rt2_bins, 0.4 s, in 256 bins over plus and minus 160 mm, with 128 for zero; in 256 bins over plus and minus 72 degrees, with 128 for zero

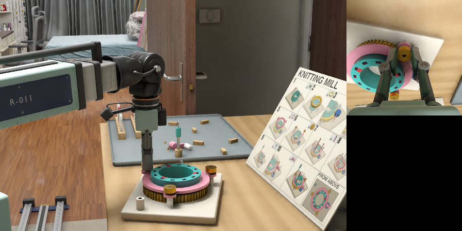R 566 -42 74, 0 0 -100, 69 72 0, 24. Base. Camera -260 -863 479, 72 65 -24, 66 -75 -1

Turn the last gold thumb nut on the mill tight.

0 128 128 128 128 128 48 255 128 128 128
